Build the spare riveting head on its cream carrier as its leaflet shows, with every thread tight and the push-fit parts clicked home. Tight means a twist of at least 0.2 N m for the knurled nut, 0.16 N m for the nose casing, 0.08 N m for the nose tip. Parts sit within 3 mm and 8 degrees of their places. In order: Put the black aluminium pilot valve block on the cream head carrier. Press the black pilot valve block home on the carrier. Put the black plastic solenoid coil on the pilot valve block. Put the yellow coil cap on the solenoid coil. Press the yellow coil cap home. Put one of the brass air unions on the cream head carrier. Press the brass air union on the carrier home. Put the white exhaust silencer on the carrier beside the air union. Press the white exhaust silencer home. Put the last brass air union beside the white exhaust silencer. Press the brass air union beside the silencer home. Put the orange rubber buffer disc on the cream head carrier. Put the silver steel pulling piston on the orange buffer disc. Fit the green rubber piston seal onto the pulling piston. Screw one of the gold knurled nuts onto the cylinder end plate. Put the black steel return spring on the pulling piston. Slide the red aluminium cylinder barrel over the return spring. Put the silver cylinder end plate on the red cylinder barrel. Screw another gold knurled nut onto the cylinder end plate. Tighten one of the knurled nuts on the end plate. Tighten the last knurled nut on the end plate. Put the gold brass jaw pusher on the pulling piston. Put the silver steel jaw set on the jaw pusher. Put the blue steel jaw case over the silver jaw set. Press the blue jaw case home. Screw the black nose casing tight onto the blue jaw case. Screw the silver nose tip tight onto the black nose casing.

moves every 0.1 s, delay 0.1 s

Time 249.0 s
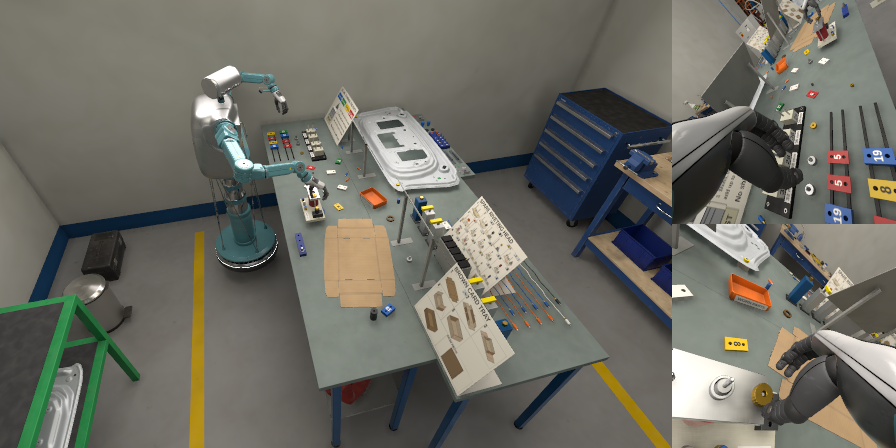C544 R483834651499600500599501483048t513513624i524576625m506576625e394771623 L414809853501600499420501561028t515475625i524432626m506432625e326762883

R502500512t505503500
R507499513t505504500
R510499511t505506500
R513500506t504509500
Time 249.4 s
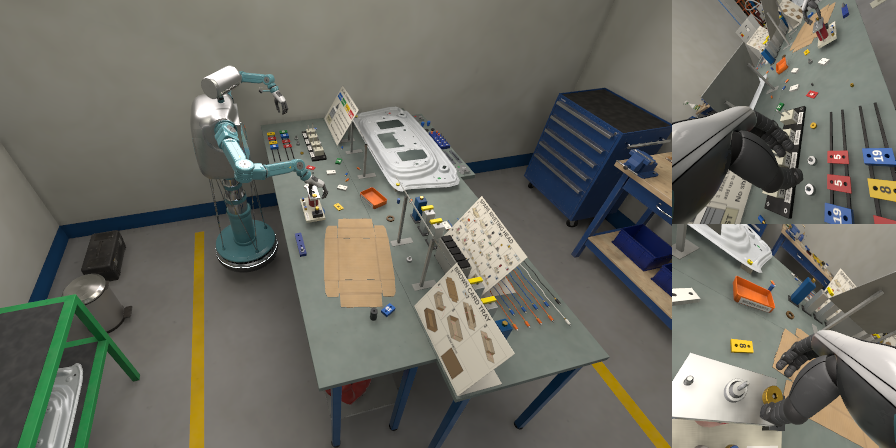C544 R483834655499600500599501483051t516510624i524576625m506576625e397773625 L414809853501600499420501561028t515475625i524432626m506432625e326762883

R514500500t502510500
R515500494t500510500
R512500490t497507499
R507500489t496504499
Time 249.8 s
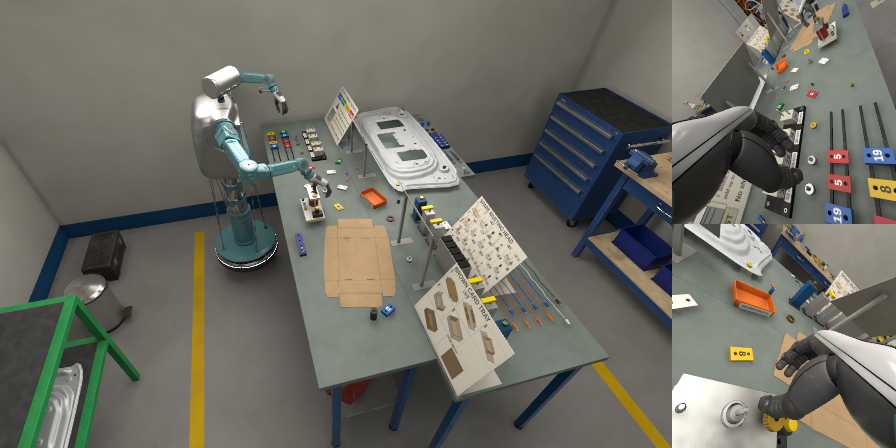C544 R489834655499600500598501483041t520520625i524576625m506576625e400775627 L414809853501600499420501561028t515475625i524432626m506432625e326762883

R500499489t496499500
R494499490t497496500
R488500492
R483501495t499495500
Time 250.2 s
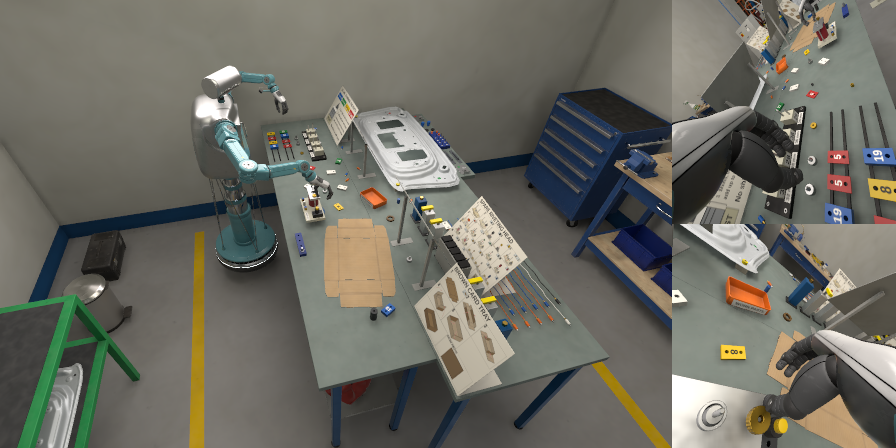C544 R489834651499600500598501483038t516523624i524576625m506576625e398774625 L414809853501600499420501561028t515475625i524432626m506432625e326762883

R482502496t499491501
R484502495t500488502
R489501496t501489501
Rt501496500
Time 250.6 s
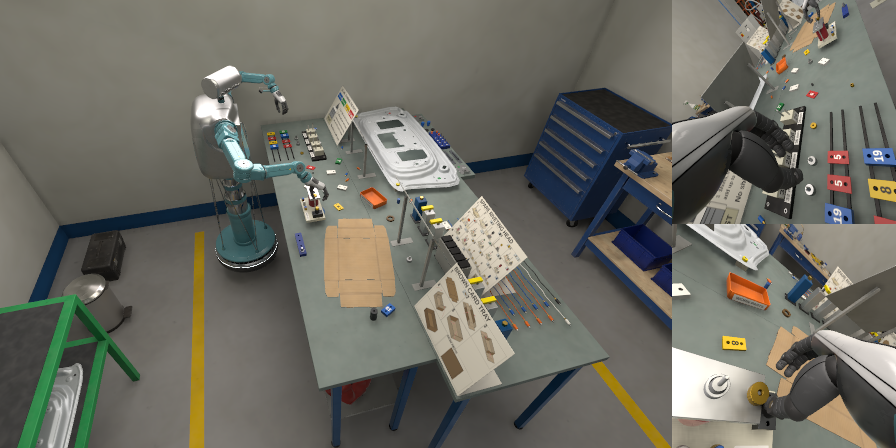C544 R482834648499600500598501483045t514516625i524576625m506576625e393770623 L414809853501600499420501561028t515475625i524432626m506432625e326762883

Rt501502500
hold
R500500499
R500499499
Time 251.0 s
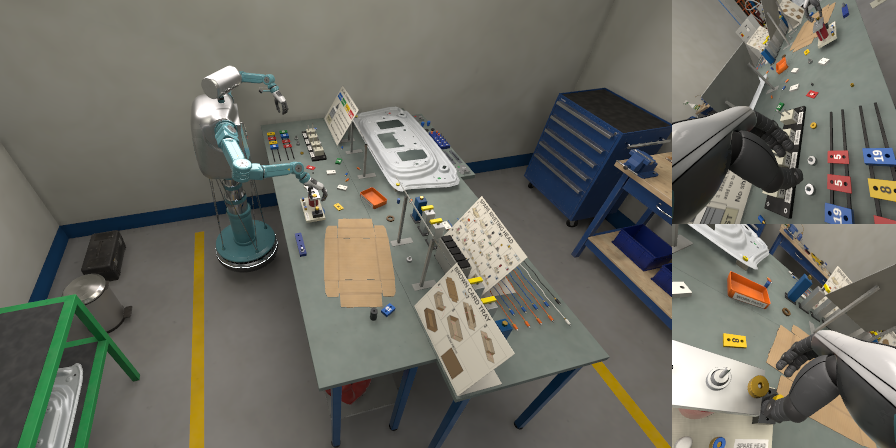C544 R482834648499600500598501483045t515517625i524576625m506576625e393770622 L414809853501600499420501561028t515475625i524432626m506432625e326762883

R500495499t500501500
R500488500
R500478501
R500471503500499500500t500504500i500496500m500497500
